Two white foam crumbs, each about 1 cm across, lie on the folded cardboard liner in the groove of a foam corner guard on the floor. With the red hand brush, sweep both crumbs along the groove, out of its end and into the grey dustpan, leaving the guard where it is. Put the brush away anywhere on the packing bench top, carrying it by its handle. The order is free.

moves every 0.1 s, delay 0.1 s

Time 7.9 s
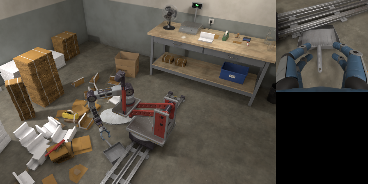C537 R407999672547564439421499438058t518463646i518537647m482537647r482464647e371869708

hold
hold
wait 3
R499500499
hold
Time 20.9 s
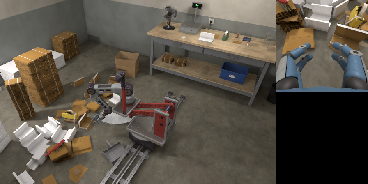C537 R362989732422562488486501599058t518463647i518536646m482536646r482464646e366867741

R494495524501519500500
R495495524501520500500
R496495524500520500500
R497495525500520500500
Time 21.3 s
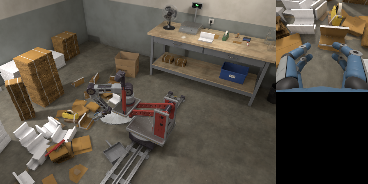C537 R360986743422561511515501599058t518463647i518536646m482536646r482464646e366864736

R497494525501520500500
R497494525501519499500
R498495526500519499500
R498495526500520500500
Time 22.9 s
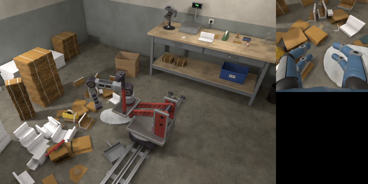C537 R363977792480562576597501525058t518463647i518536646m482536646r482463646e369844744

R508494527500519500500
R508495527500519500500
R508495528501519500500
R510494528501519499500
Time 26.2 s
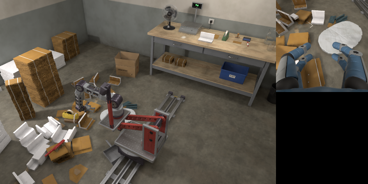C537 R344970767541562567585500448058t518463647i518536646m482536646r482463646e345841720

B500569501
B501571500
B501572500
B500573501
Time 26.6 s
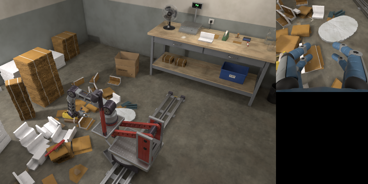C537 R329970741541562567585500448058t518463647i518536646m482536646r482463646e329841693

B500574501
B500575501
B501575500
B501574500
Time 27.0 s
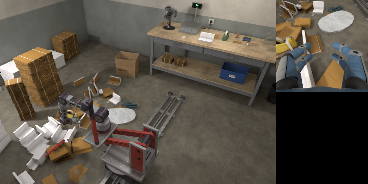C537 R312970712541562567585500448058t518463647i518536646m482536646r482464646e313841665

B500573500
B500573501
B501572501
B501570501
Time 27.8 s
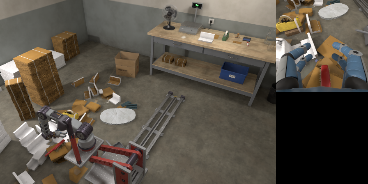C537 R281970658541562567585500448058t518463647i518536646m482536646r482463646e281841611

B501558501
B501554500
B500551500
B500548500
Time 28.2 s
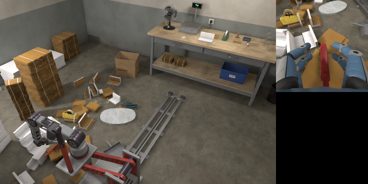C537 R268970636540562567586500448058t518463647i518536646m482536646r482463646e268841588

B501544501
B501540501
B500535500
B500531500
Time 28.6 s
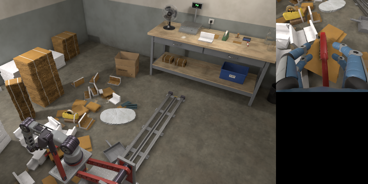C537 R259970620540562567586500448058t518463647i518536646m482536646r482463646e259841571

B501526500
B501522500
B500517500
B500512500
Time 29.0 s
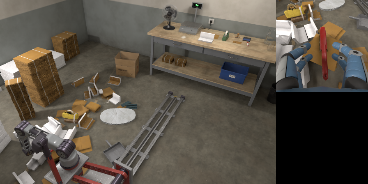C537 R253970610540562567586500448058t518463647i518536646m482536646r482463646e253841561

B500507500
hold
hold
R501501500
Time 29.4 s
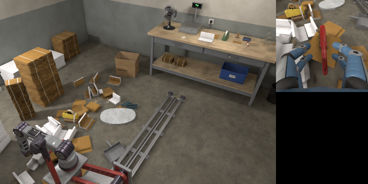C537 R252970608540562567586500448058t518463647i518536646m482536646r482463646e251841557

R503508502t500501500i500499500m500499500r500501500
R507517505500499500500t500507499i500491499m500491499r500509499
R512529509500498500500t500501500i500499500m500499500r500501500
R514538510501498500500t500503500i500497500m500497500r500503500
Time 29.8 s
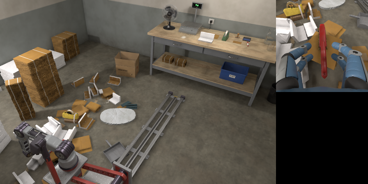C537 R254976610540562568586500449051t518466646i518533646m482533646r482467646e251844559

R509539507t500504501i500496501m500496501r500503501
R504533503500499500500i500496500m500496500
R501524500t500505500i500495500m500495500r500504500
R500515499i500498500m500498500
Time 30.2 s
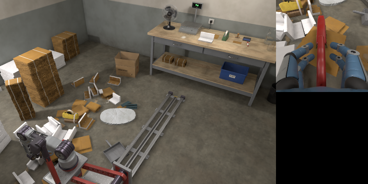C537 R258991612539561568587500450043t518470647i518529646m482529646r482470647e250859563

R499507500t500509497i500487497m500487497r500513497
R499502500t500502500i500499500m500499500r500501500
Rt500502500i500498500m500498500r500502500
Rt500508499i500490498m500490498r500510498
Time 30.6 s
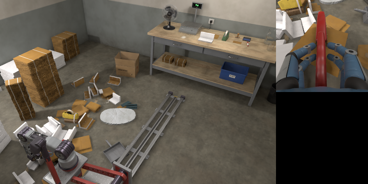C537 R257994612539562569587500451031t518476646i518523645m482523645r482477645e250863563

Rt500500501i500500501m500500501r500500501
Rt500502501i500498501m500498501r500502501
Rt500502501i500499502m500499502r500501502
Rt500505500
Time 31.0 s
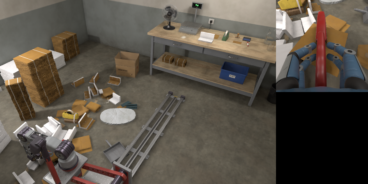C537 R257994612539562569587500451027t518478647i518521646m482521646r482478646e250863563

Rt500505500i500495500m500495500r500505500
Rt500505500i500495500m500494500r500505500
Rt500500499i500499500m500494500r500505500
Rm500495500r500505500
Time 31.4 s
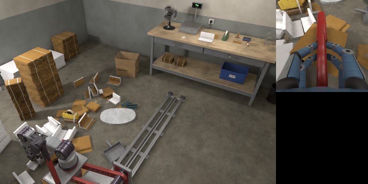C537 R257994612539562569587500451019t518482647i518518647m482515647r482484647e250863562

Rt500499500m500494500r500505500
Rm500494500r500505500
Rm500494500r500505500
Rm500494500r500506500
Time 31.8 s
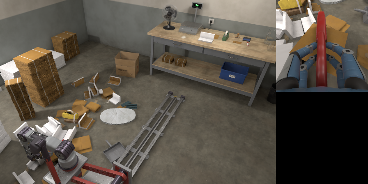C537 R257994612539562569587500451021t518481647i518517647m482509647r482489647e250863563

Rr500506500
Rt500511496i500485494m500487493r500513494
Rt500522490i500469485m500472482r500527483
Rt500531483i500458473m500461468r500539469
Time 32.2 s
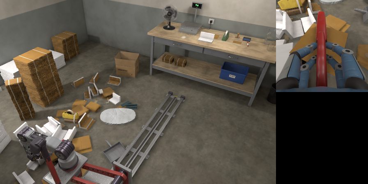C537 R257994612539562569587500451018t518482647i518516646m482505647r482494647e250863562

R500500500i500459473
Rt500531483i500459473m500462470
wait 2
R500492500
R500483500
R499470500
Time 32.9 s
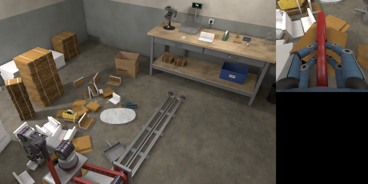C537 R258993612539562569587500451015t518484646i518515646m482504645r482495646e250861563

R500462500
R500466500
R500478500
R500489500
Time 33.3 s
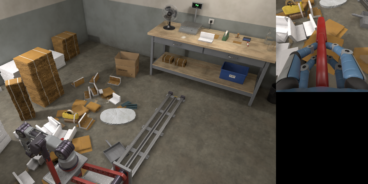C537 R257979612538562568587500451015t518484646i518515646m482504645r482495646e251848562

hold
hold
R500500500501500499500
hold
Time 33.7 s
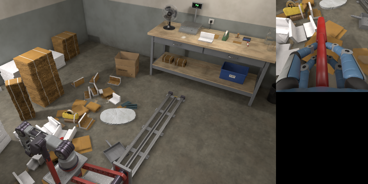C537 R257976612538562568587500451015t518484646i518515646m482504645r482495646e252845562

hold
B500496500
B500489500
B500480500
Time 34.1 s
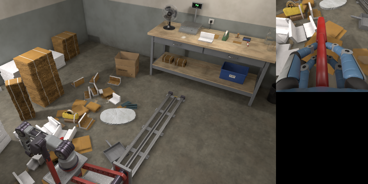C537 R258977613539562568587500451015t518484646i518515646m482504645r482495646e252846562

B499471500
B499463500
B500456500
B499450500
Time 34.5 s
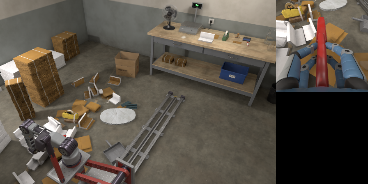C537 R264977623539562568587500451015t518484646i518515646m482504645r482495646e258846572

B499445500
B500440499
B499436499
B499433500
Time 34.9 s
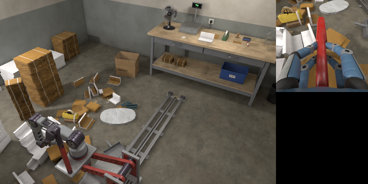C537 R275977644539562568587500451015t518484646i518515646m482504645r482495646e269846593

B499431500
B499430500
B499430500
B499431500
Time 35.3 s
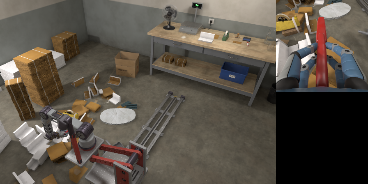C537 R291977670539562568587500451015t518484646i518515646m482504645r482495646e285845619

B500434500
B499437500
B499440500
B500445499
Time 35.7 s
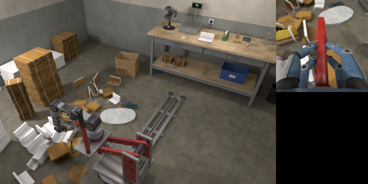C537 R305977695539562568587500451015t518484646i518515646m482504645r482495646e299845645

B499451499
B499457500
B500464500
B500472500
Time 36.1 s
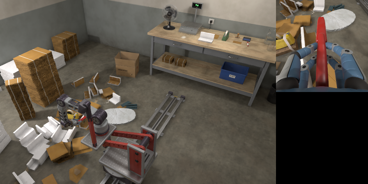C537 R317977714539562568587500451015t518484646i518515646m482504645r482495646e311845664

B500480500
B500488500
hold
hold
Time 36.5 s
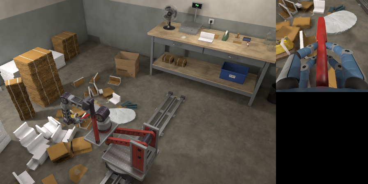C537 R321977723539562568587500451015t518484646i518515646m482504645r482495646e315845673

R502500503501497499500 B500500500
R505501506501493499500
R510502511501488499500
R512503515502484500500
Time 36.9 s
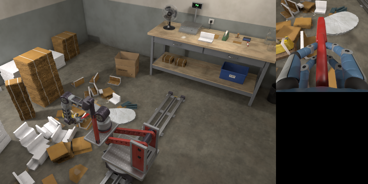C537 R322977724536561570589499455015t518484646i518515646m482504645r482495646e316846674

R514504516502482500500
R515504516502482499500
R516503516502482499500
R516504516502481500500
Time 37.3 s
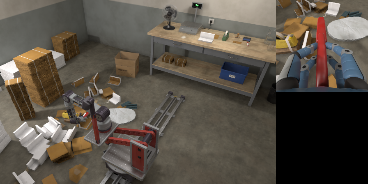C537 R328978732517560578598499479015t518484646i518515646m482504645r482495646e319847681

R516504516502481500500
R516504516502481500500
R516504516502481501500
R517504516501481501500t500529484i499458472
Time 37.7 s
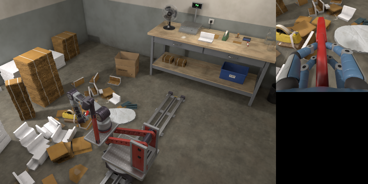C537 R334980739495558581600499507015t518484646i518515646m482504645r482495646e327850695

R517504516502481500500
R517504517502482501500
R518504516502482501500
R519504516502481501500
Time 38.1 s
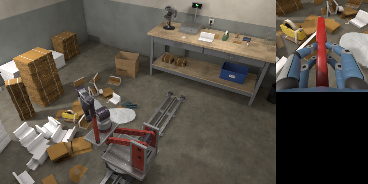C537 R340982746472557577594499534015t518484646i518515646m482504645r482495646e344855714

R519504516502481501500
R519503517502481501500
R520503516502480502500
R520504516501481502500
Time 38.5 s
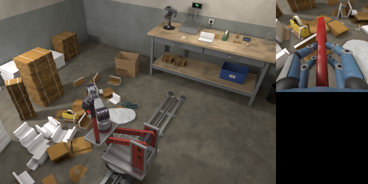C537 R348984752451556568581499559015t518484646i518515646m482504645r482495646e369857730

R520504516501481501500
R521503517502481501500
R522503516502481502500
R521504516501481502500i499458472
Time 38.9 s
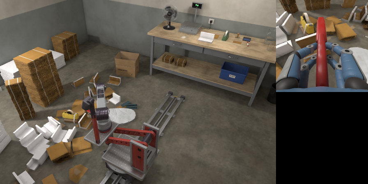C537 R356986758433554552561499579015t518484646i518515646m482504645r482495646e396858738

R521504516501481501500i499458472
R521504515501481501500i499458472
R521505514501481502500i499458472
R519508514500483502500i499458472
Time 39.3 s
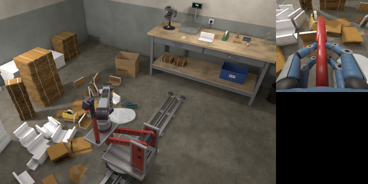C537 R365987764421552531536499593015t518484646i518515646m482504645r482495646e414861739

R514515515500487501500i498458472
R507523516501490501500i498458472
R499532516500494501500i498458472
R494536516500498501500i498458472
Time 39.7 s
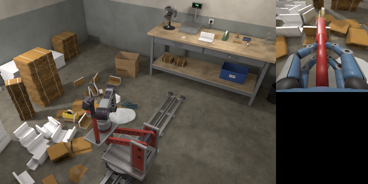C537 R370994770415551514516499599015t518484646i518515646m482504645r482495646e422871739

R493530513i498458472
R495520509i498458472
R498509504i498458472
R500502501i498458472
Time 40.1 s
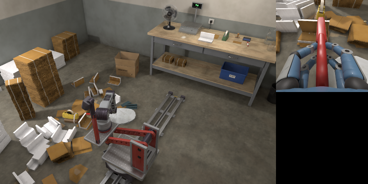C537 R368999776415551512514500599015t518484646i518515646m482504645r482495646e419886737

Ri498458472
Rt501529484i498458472
Ri498458472
Ri498458472
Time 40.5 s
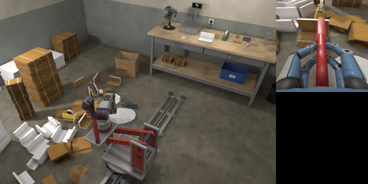C537 R368999776415551512514500599015t518484646i518515646m482504645r482495646e419887737

R500499500500500501500i498458472
R500499501i498458472
Ri498458472
Ri498458472
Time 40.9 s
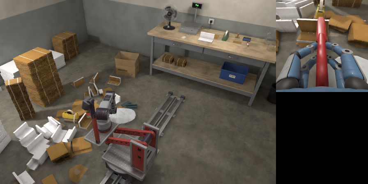C537 R368999776415551512514500599015t519484646i518515646m482504645r482495646e419887737

Ri498458472
Ri498458472
R499503498i498458472
R497507496i498458472
R493514492500500500500i498458472
R489521488i498458472
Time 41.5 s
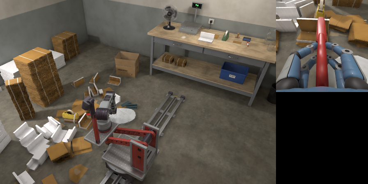C537 R367999775415551512514500599015t519484646i518515646m482504645r482495646e419888737

R490523489499500500500i498458472
R495519495i498458472
R498513499500500500500i498458472
R500508500i498458472
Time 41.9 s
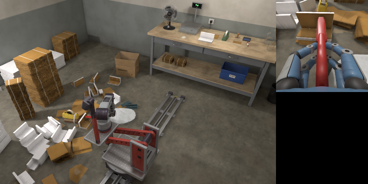C537 R364999771415552512514501599015t519484646i518515646m482504645r482495646e416896735

R500504500i498458472
Ri498458472
R500500500i498458472
Ri498458472
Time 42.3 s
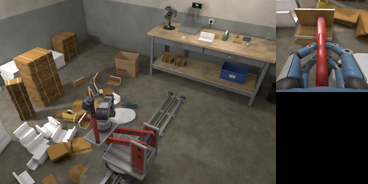C537 R363999771415552512514500599015t519484646i518515646m482504645r482495646e416899734

Ri498458472
R499499497i498458472
R498499491i498458472
R496499485i498458471
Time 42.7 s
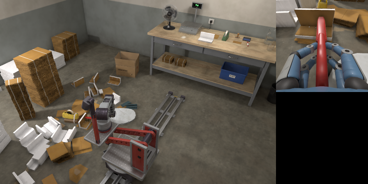C537 R363999771415552512514500599015t519484646i518515646m482504645r482495646e416898734

R494500480500501500500i498458471
R491500473500504500500i498458472
R488499464500508501500i498458472
R489499466500506501500i498458471
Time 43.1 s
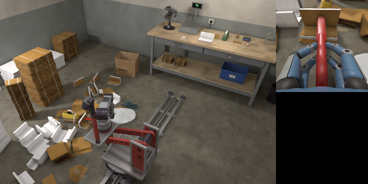C537 R361999762416552514517500599015t519484646i518515646m482504645r482495646e413895735

R493500476500500500500i498458471
R495499486500493501500i498458471
R496499491500486501500i498458472
R497500490500483501500i498458472
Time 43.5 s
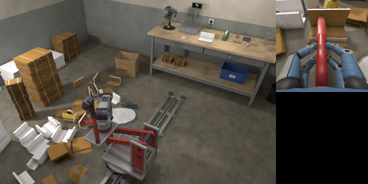C537 R357999751416552515518500598015t519484646i518515646m482504645r482495646e410894736

R496500484500483501500i498458471
R496497474500487501500i498458471
R498490464i498458471
R501480462500501500500i498458471
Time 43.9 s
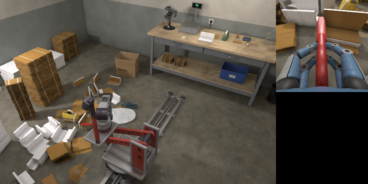C537 R355999743415552496495500600015t519484646i518515646m482504645r482495646e409894736

R503468467500506500500i498458471
R505461477500510501500i498458471
R507461488499513501500i498458471
R508467498499515501500i498458471
